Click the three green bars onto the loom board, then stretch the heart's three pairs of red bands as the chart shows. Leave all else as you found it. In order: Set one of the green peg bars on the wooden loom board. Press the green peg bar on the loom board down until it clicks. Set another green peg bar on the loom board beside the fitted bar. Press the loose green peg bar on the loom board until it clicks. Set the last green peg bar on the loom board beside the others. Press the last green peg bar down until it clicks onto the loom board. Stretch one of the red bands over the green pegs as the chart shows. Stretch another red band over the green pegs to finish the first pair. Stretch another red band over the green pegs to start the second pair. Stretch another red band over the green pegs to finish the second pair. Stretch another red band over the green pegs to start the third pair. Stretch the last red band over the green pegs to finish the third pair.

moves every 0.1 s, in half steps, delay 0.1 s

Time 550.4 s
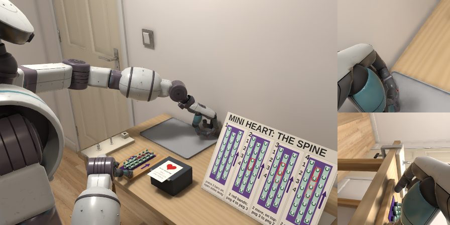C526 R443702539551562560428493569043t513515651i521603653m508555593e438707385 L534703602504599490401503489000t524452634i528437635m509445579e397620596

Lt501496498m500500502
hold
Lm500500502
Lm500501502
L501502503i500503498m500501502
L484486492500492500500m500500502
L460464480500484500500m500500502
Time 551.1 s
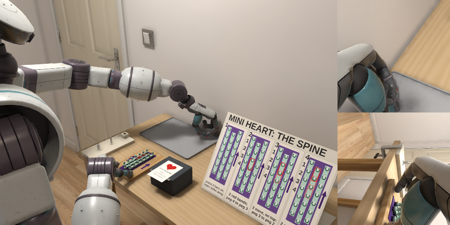C526 R443702539551562560428493569043t513515651i521603653m508555593e438707385 L534703601504599490401503488000t524452634i528437635m509445582e397620596

L435458469500476500500
L417472459499472502500t501497499
L410490454501470503500m500500501e413486521
L408502454501470503500e417496514
Rt512500501i505496500 L407506451501470503500e423506507
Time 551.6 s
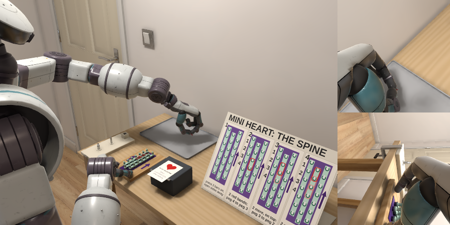C526 R443702539551562560428493569043t513515651i521603653m508555593e438707385 L514695591507600493407504464000t524452634i528437635m509445584e377614603

L407506451501470503500e429510503
L407508451501470503500e436510501
L406510453503470503500e441510499
Ri505496501 L406510453502472505500e448510497
L412508455501474504500e457508496
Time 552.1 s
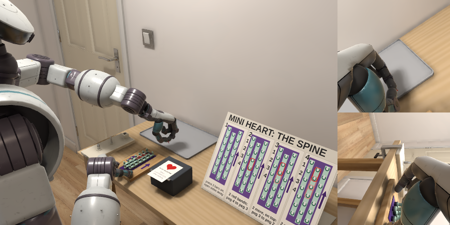C526 R443702539551562560428493569043t513515651i521603653m508555593e437707385 L488695578509600498421506439000t524452634i528437635m509445585e357616604

L428510463501478504500e470508496
L448508474501482504500e482506498
L471508486501490504500
hold
L501506503
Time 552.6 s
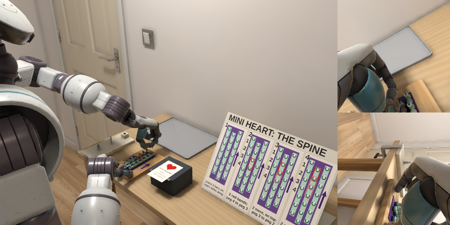C526 R443702539551562560428493569043t513515651i521603653m508555593e438707385 L473696570509600500432506427000t524452634i528437635m509445585e348618603

hold
hold
Ri505495501
L499504502
L497512501
L494518498499500502500
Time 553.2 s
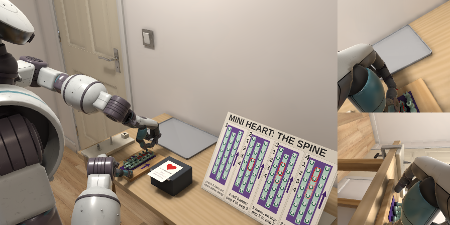C526 R443702539551562560428493569043t513515651i521603653m508555593e438707385 L472696570508600500431505427000t524452634i528437635m509445585e348618603

L492518497m500500501
L493512496
L494508494
L494504494
L492504493
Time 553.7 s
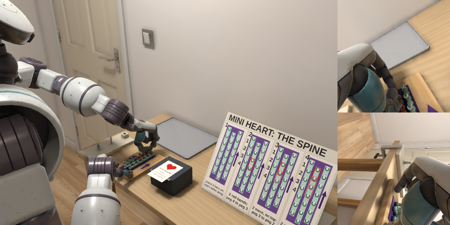C526 R443702539551562560428493569043t513515651i521603653m508555593e438707385 L470699568507600500431505427000t524452634i528437635m509446585e348619602

L492504491
Ri505496501 L494502494
L495502496
hold
hold
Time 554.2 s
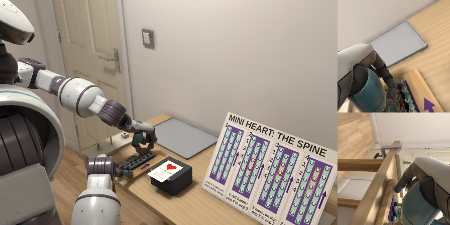C526 R443702539551562560428493569043t513515651i521603653m508555593e438707385 L468699566507600500431505427000t524452634i528437635m509446585e347619602

hold
Ri505496500
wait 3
L500502500
L497502497
L493502496
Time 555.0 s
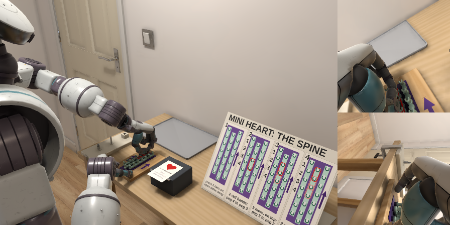C526 R443702539551562560428493569043t513515651i521603653m508555593e437707385 L468699566507600500431505427000t524452634i528437635m509446585e346619602

L493502496
L493502496500500500500
L492502497
Ri504496501 L494500500500504500500
L496500501500508500500
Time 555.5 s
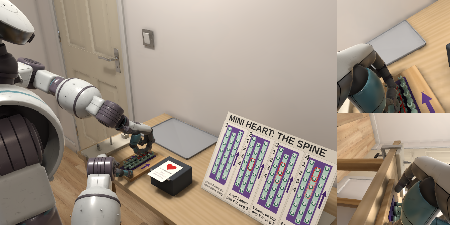C526 R443702539551562560428493569043t513515651i521603653m508555593e437707385 L466699564507600500431505427000t524452634i528437635m509446585e345620602

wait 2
L502502501
hold
Ri505496501 L501502503
hold
L501502503500508500500t501493496i501506496e495488502
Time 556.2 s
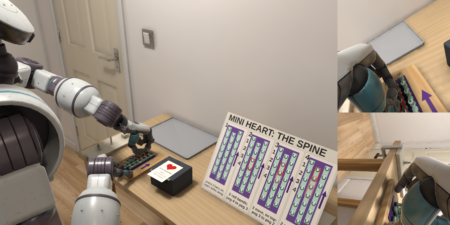C526 R443702539551562560428493569043t513515651i521603653m508555593e438707385 L465698564507600500429505430000t524452634i528437635m509446585e343619602

L502500501500524500500t502487493i502512493m500500499
L501500498498532499500t503482490i504517489m500500497
Ri505496500 L501500496498534499500t503482490m500500496
L501500498498532499500m500500496
L503500499498532499500m500499497
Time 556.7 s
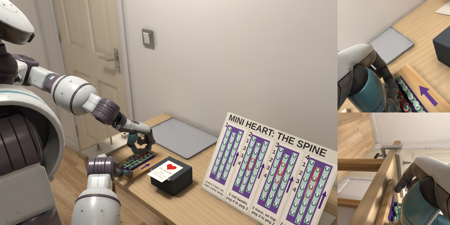C526 R443702539551562560427493569043t513515651i521603653m508555593e438707385 L465698563507600499416505446000t524451633i528437635m509445583e339615602

L503502499498534499500m500499498
L501502496498536499500m500499498e485478501
L502500494498536499500
Ri505496501 L501500496498536499500
Rt512501502 L501502496498536499500
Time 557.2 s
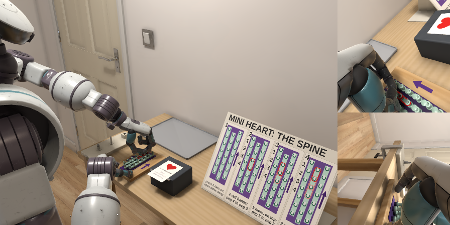C526 R443702539551562560428493569043t513515651i521603653m508555593e437707385 L465698561506600497403505476000t524451633i528437635m509444579e335610603

L502502494498536499500
L503502497498536499500e507478504
Rt512500501 L503502497498536499500
L503502497498536499500
L502504494497534501500
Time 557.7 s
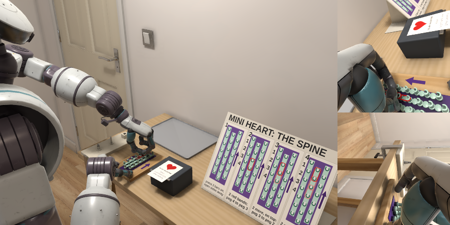C526 R443702538551562559428494569043t513516652i521603653m508555593e437707385 L465698560505600495401505511000t524451633i528437635m509444579e336605603

L501504496497532501500
Rt511499501 L499504496498532499500e520484505
L501504498500532500500
L501506498499534502500
Rt511499500 L501508498497528501500
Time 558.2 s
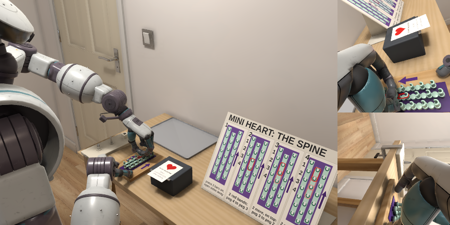C526 R443702538551562560428493569043t513515652i521603653m508555593e437707385 L465698558503600494409505541000t524451633i528437635m509444579e340601605

hold
hold
hold
Ri506496501 L498502506
L495502509500502500500
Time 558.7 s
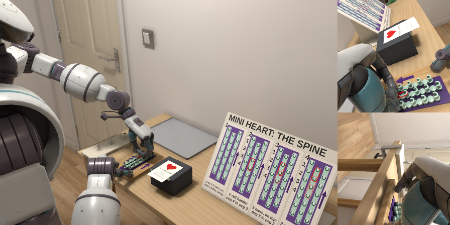C526 R443702539551562560428493569043t513515651i521603653m508555593e438707385 L465699557502600493415505552000t524451633i528437635m509444579e342602605

L492502510
L490502511
L490502511
L492502512
Rt511500502 L494502513500496500500
